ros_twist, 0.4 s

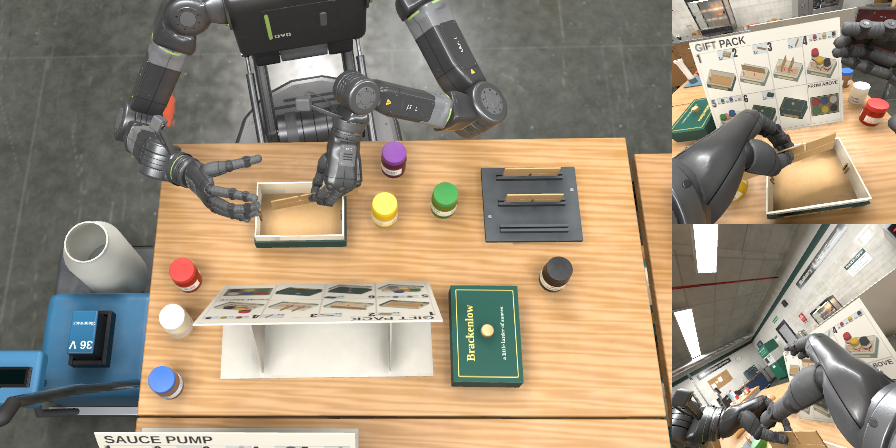R 483 -135 249, 9 99 5, 91 -11 41, 96, tips 15 -12 123, 21 106 124, 4 106 125, -13 107 122, -28 104 102. L 481 -26 138, 7 -49 -87, -100 -4 -6, 0, tips 15 -40 124, 23 -54 125, 7 -53 126, -10 -42 56, -22 -41 51. Base. Camera 1119 -21 1530, -38 1 -93, 16 99 -5

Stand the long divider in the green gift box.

right_twist: {linear: {x: 0.000, y: -0.001, z: 0.000}, angular: {x: 0.00, y: 0.00, z: 0.00}}
right_gripper: {position: 0.096}
right_thumb: {thumb_x: 0.000, thumb_y: 0.000, thumb_z: 0.000}
right_index: {index_x: 0.000, index_y: 0.000, index_z: 0.000}
right_middle: {middle_x: 0.000, middle_y: 0.000, middle_z: 0.000}
right_ring: {ring_x: 0.000, ring_y: 0.000, ring_z: 0.000}
right_little: {little_x: 0.000, little_y: 0.000, little_z: 0.000}
left_twist: {linear: {x: -0.016, y: -0.076, z: -0.052}, angular: {x: 0.00, y: 0.00, z: 0.03}}
left_gripper: {position: 0.000}
left_thumb: {thumb_x: 0.001, thumb_y: 0.002, thumb_z: 0.001}
left_index: {index_x: 0.000, index_y: 0.000, index_z: 0.000}
left_middle: {middle_x: -0.002, middle_y: 0.003, middle_z: -0.003}
left_ring: {ring_x: -0.002, ring_y: -0.002, ring_z: -0.002}
left_little: {little_x: 0.000, little_y: 0.000, little_z: 0.000}
cmd_vel: {linear: {x: 0.000, y: 0.000}, angular: {z: 0.000}}
